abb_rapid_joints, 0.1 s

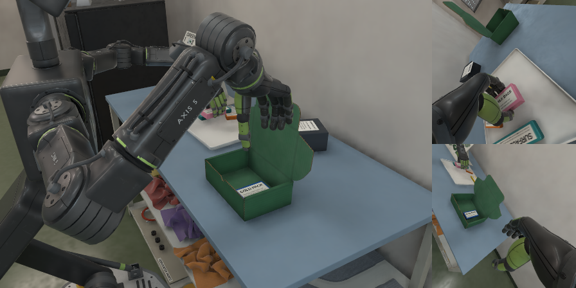R joints 101 83 -60 95 110 -92 -21, 398 -422 1123, 7 0 -100, 78 63 5, 67, tips 15 5 125, 21 88 125, 4 88 125, -12 88 122, -28 90 109. L joints 75 58 -81 68 119 -66 -83, 542 354 823, 15 3 -99, -18 98 0, 44, tips 16 -17 124, 21 -76 125, 4 -76 125, -13 -76 121, -27 -73 110. Torso joints 345. Base. Camera 147 -986 1437, 25 84 -48, 95 -31 -3
T_ROB_R: MoveAbsJ [100.6,83.2,-59.9,94.6,109.6,-92.4,-20.7], vmax, fine, tool0;
T_ROB_R: g_MoveTo 67.4;
T_ROB_R: Set_thumb [15.2,5.4,124.6];
T_ROB_R: Set_index [21.4,87.5,125.4];
T_ROB_R: Set_middle [3.8,87.9,125.3];
T_ROB_R: Set_ring [-12.3,88.1,122.0];
T_ROB_R: Set_little [-27.6,90.5,108.7];
T_ROB_L: MoveAbsJ [74.6,58.4,-81.2,67.5,119.4,-65.8,-83.4], vmax, fine, tool0;
T_ROB_L: g_MoveTo 44.4;
T_ROB_L: Set_thumb [15.9,-17.0,124.1];
T_ROB_L: Set_index [21.0,-76.3,125.2];
T_ROB_L: Set_middle [4.3,-76.4,124.8];
T_ROB_L: Set_ring [-12.5,-75.8,121.4];
T_ROB_L: Set_little [-27.2,-73.4,109.6];
Set_torso [344.9];
Set_base [0.0,0.0,0.0];

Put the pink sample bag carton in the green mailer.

T_ROB_R: g_MoveTo 67.2;
T_ROB_R: Set_thumb [14.9,5.7,124.5];
T_ROB_R: Set_ring [-12.5,87.8,122.0];
T_ROB_R: Set_little [-27.8,90.3,108.7];
T_ROB_L: MoveAbsJ [75.1,58.5,-81.0,67.7,119.2,-66.5,-82.8], vmax, fine, tool0;
T_ROB_L: g_MoveTo 29.3;
T_ROB_L: Set_thumb [16.5,-35.8,120.4];
T_ROB_L: Set_index [20.8,-62.7,122.9];
T_ROB_L: Set_middle [4.3,-70.9,123.8];
T_ROB_L: Set_ring [-11.9,-72.2,120.8];
T_ROB_L: Set_little [-27.2,-73.2,109.6];
